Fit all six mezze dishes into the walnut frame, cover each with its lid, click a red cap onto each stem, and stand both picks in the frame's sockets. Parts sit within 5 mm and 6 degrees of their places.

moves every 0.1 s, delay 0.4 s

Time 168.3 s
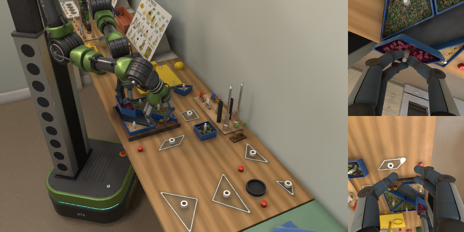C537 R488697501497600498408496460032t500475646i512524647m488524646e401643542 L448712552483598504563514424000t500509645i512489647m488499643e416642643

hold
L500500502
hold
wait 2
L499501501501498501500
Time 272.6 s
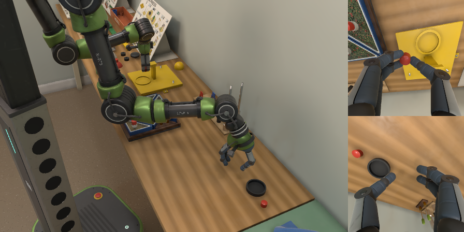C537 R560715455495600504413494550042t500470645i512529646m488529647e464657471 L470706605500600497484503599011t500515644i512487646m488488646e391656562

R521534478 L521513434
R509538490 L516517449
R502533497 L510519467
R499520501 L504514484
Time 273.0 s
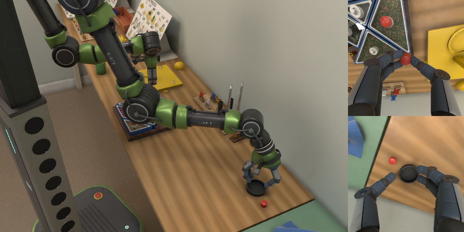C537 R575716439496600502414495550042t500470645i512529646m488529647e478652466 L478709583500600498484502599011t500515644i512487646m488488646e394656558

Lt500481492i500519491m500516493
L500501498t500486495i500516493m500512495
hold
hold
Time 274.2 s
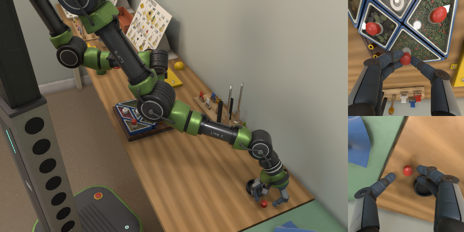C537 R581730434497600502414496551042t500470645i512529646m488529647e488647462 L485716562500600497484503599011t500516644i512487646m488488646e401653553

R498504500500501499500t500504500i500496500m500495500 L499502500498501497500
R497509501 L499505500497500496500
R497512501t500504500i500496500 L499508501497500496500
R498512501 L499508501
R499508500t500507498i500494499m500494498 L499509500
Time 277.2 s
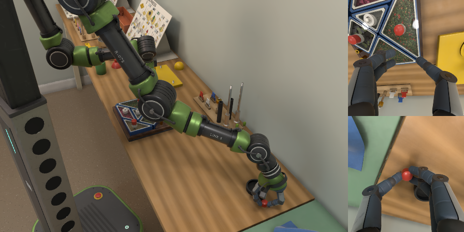C537 R581733434497600502414497552011t500486644i512514646m488513646e487648463 L470711583504600494486507599042t500530645i512471647m488471647e384658558

R461480538500506501500 L455500563501501501500
R453490547500508501500 L455500563502501501500
R447496552500508500500 L455500563502501501500
R446498553500508500500 L455500562
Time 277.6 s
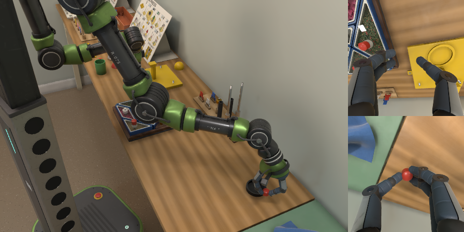C537 R579718435498600502415497553011t500486644i512514646m488513646e482650464 L457711602504600494487507599042t500530645i512471647m488471647e376659558

R445499553501506501500 L455500562501501501500
R446499553501505501500 L456500563
R446499553501504501500 L456500563502502501500
R446499553 L456500563
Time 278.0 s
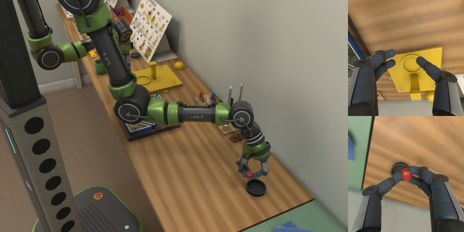C537 R562713452498600502420497560011t500486644i512514646m488513646e461657472 L440711626502600494488506599042t500530645i512471647m488471647e373659559

R446499553 L456500563
R445499553 L455501563501501500500
R446500553500498501500 L455503562501501501500
R446500553501496501500 L456506562
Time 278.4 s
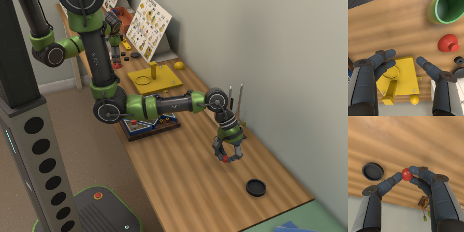C537 R547712468498600502424497564011t500486644i512514646m488513646e448659474 L427711645502600494490506599042t500530645i512471647m488471647e375659563

R446500553501494501500 L457509560502501501500
R446499553501493501500 L460514556
R446499552501491501500 L469526543
R447499552501489501500 L480537528501501500500
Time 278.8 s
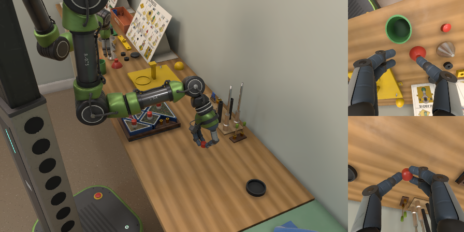C537 R528712486498600502424497565011t500486644i512514646m488513646e434658471 L411712667501600495491505599042t500530645i512471647m488471647e377657573

R447500552501488501500t500522490i500480490m500480491 L491541513
R447500552501487501500 L497535504
R446500553501486501500 L500521500
R446500553501486501500 L501510498
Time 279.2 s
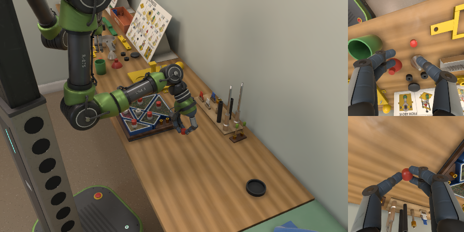C537 R508711507498600501418498558011t500486644i512514646m488513646e428657460 L397718688501600496492504600042t500530645i512471647m488471647e377652590

R446500553501487501500
R446500552501488502500
R448502551501490502500
R451505548500492502500
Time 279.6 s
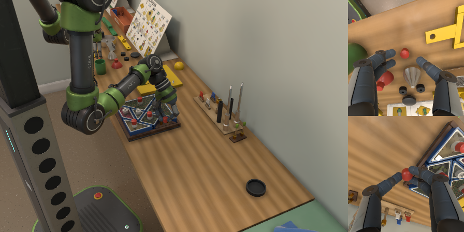C537 R492711523498600501411498546011t500485644i512513646m488512646e433657456 L395729690500600496493504600042t500530645i512471647m488471647e378651593

R462511537500494501500
R474515525
R487513512
R495508504501499501500
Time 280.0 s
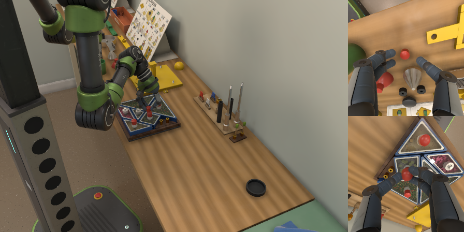C537 R472711543498600501405497532011t500485644i512513646m488512646e442658464 L395730690500600496493504600042t500530645i512471647m488471647e378651593

L500498498
hold
hold
hold
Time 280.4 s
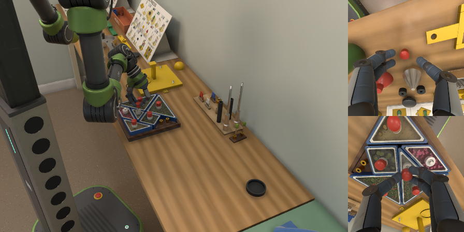C537 R463715551497600500404497528011t500485644i512513646m488512646e443659470 L395730690501600496493504600042t500530645i512471647m488471647e378651593

hold
hold
R500500498
L500498498
hold
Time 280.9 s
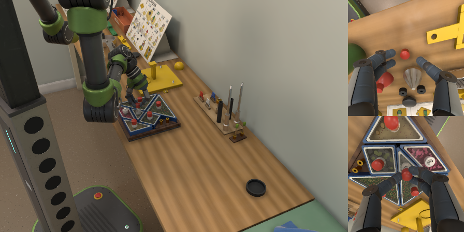C537 R463716552497600501404497528011t500485644i512513646m488512646e443659470 L395730690501600496493504600042t500530645i512471647m488471647e378651593

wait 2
R501502499502500502500 L500504498t500496500i500504500m500504500
R501505499504500503500 L500510498t500496499i500503499m500503499
R501508498 L500513498t500488497i500509498m500509498
R500508498 L500513499t500498500i500502500m500502500
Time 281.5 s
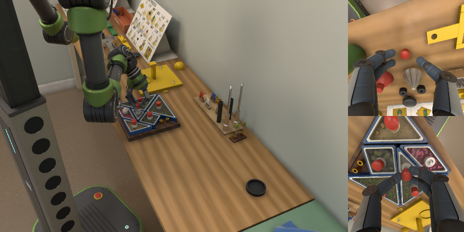C537 R463716552497600501404496528011t500485644i512513646m488512646e443659469 L395730690501600496493504600042t500530645i512471647m488471647e378651593

R500509498 L500508499t500491498i500507499m500507499
R500509499 Lt500503501i500498501m500498501
R500509499 L500500499t500503501i500499501m500499501
R500508499
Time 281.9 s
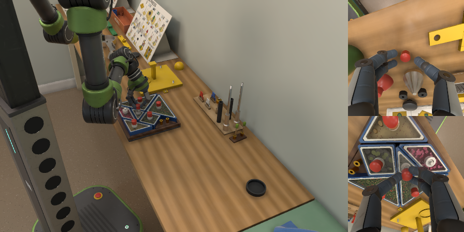C537 R463718552494600504404493528011t500485644i512513646m488512646e443659468 L395733690501600496493504600029t500523644i512477645m488477645e378650594

hold
R500505498
hold
hold
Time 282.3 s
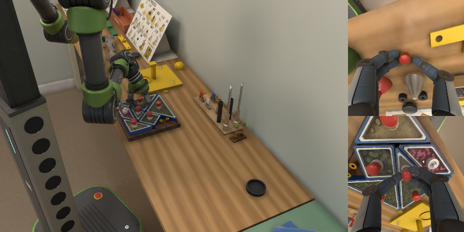C537 R463721552494600505404493528011t500485644i512513646m488512646e443659468 L395735690501600496493504600030t500524645i512477646m488477646e378650595

R500502498t500516493i500485494m500485494 Lt500496500i500504500m500504500
R500500498t500506498i500495498m500495498 L500499499500499501500i500505500m500505500
R500500498500499500500t500499500i500501500m500501500 Lt500496500i500505500m500505500
R500498498t500498500i500502500m500502500 L500499499500500500500t500496500i500505500m500505500
R501488497500500500500t500497500i500502500m500503500 Lt500496500i500505500m500505500
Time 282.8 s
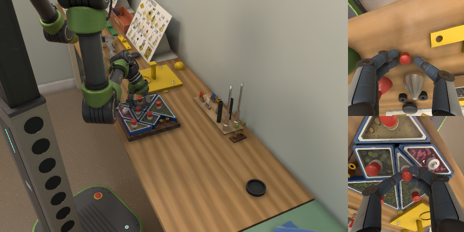C537 R463721552494600505404493528011t500485644i512514645m488512646e443659468 L395735690501600496493504600031t500524645i512477647m488477647e378650595

R504476495t500496500i500503500m500503500 Lt500496500i500505500m500505500
R515468489501502500500t500492501i500507500m500509500 Lt500496500i500505500m500505500
R527469480502503500500t500494501 Lt500501500i500506500m500505500
R543477470502505499500m500506500 L500497498t500496499i500504499m500503499
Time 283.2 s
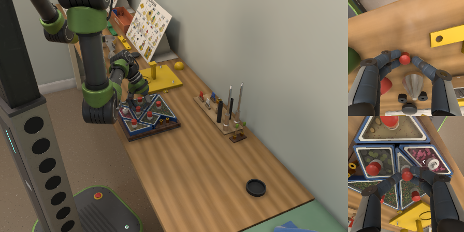C537 R463721552494600505404493527016t500482644i512516646m488515647e443659468 L395735690500600496492504600019t500519645i512483647m488483647e378650595

R555485463502506499500 L500494498t500486494i500510495m500510495
R563490461503507498500 L500485499t500476488i500516492m500516492
R566491462503507498500t500499500 L500472499t500474487i500519491m500518491
R567492465503506497500 L501456497t500476488
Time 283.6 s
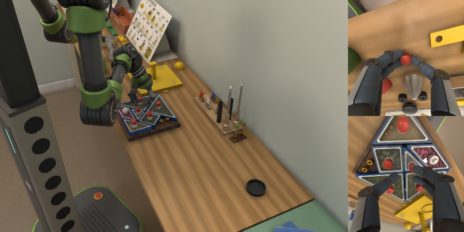C537 R469711548494600506405492529029t500476645i512522646m488523647e443659465 L395735690500600496493504600015t500519646i512486647m488486647e378650595

R569492468502504497500 L502445492m500519491
R571492472502502497500 L508449477t500478489
R573492474502500497500 L515460461
R573492477503498497500 L521475444
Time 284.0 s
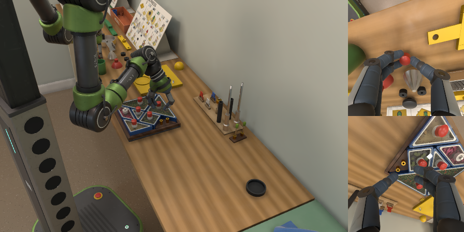C537 R493707534495599510407492537031t500475645i512523646m488524647e436658460 L395727690500600496493504600011t500515644i512487646m488487646e377651592

R574492480503496497500 L525483435
R575492484503494497500 L526489429
R576492487503492497500 L527491427
R576494491503490497500 L527495427
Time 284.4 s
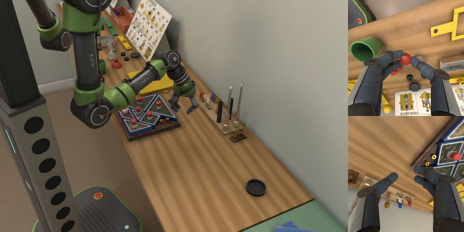C537 R518705525497599514408492538032t500475645i512523646m488524647e438659469 L400712679500600497493503600011t500515644i512487646m488487646e376655580

R576498494502488497500 L527497427
R570510497502488497500 L527500427
R561522499502489498500 L527501427
R543529500502492498500 L527502427
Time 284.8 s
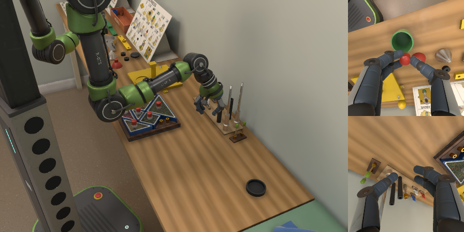C537 R540702521498599517405493531032t500475645i512523646m488524647e447659476 L408709658500600497493503600011t500515644i512487646m488487646e374658566

R526528500 L526503427
R512519501501497499500 L526503427
L526503427
R500502501 L526502428
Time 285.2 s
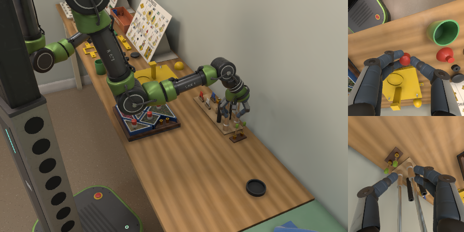C537 R563707520497598519402494517032t500475645i512523646m488524647e465656482 L418709633500600497493503600011t500515644i512487646m488487646e366659551

R499500501500500499500 L526503428
L526503428
L527503427
L528502427
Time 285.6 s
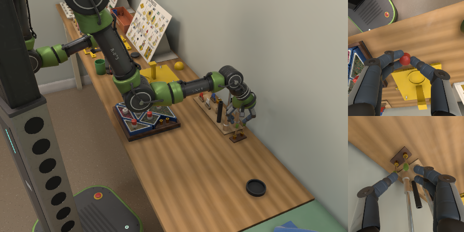C537 R568713520497598520401494514032t500475645i512523646m488524647e471654483 L427709608500600497493503600011t500515644i512487646m488487646e356658546

L527503428
L526504430
L524507434
L519512448
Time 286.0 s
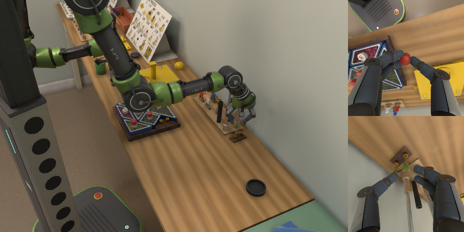C537 R568713520497598520401495514032t500475645i512523646m488524647e471655483 L436710584500600497493503600011t500515644i512487646m488487646e352657551

L512516464
L506514482
L502508492
hold
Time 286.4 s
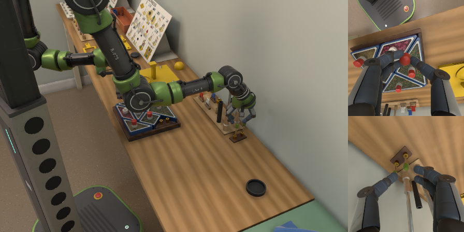C537 R568713520497598520401495514032t500475645i512523646m488524647e471655483 L445712561500600497493503600011t500515644i512487646m488487646e360658556

hold
Lt500479490i500520491m500520491
hold
hold
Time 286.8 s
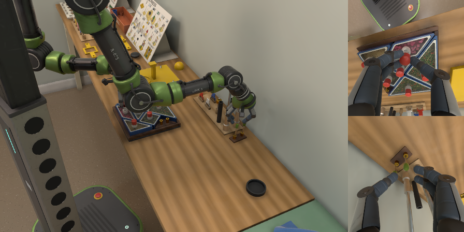C537 R568713520497598520401495514032t500475645i512523646m488524647e471655483 L448716554500600497492503600011t500515644i512487646m488487646e364659556

hold
R498498500 L498500501
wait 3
R499505501t500504500i500497500m500496500 L499503500497500499500
R499511502t500503499i500498500m500497499 L499507500494500497500
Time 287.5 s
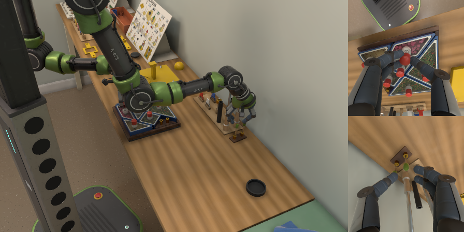C537 R568713520497598520401495514032t500475645i512523646m488524647e471655483 L448716554500600496493504600011t500515644i512487646m488487646e364659556

R499516502500501499500t500511496i500492498m500491497 L499507501494500497500
R498516501t500501500i500500501m500499500 L499505501
R498511500t500507498i500495499m500494499 L499503500
Rt500497502i500501501m500502501 L499505500
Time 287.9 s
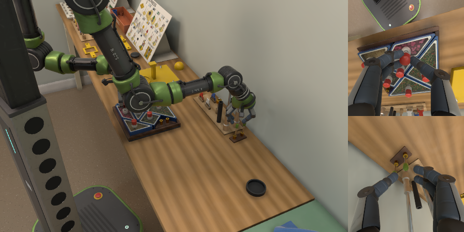C537 R568715520497598520401495514027t500477645i512522646m488522646e471655483 L448717554501600493493507600011t500515644i512487646m488487646e363659556

Rt500503499i500496499m500497499 L499506499
Rt500496502i500502501m500502501 L499508500
Ri500501501 L499509500
Rt500497502 L499509500
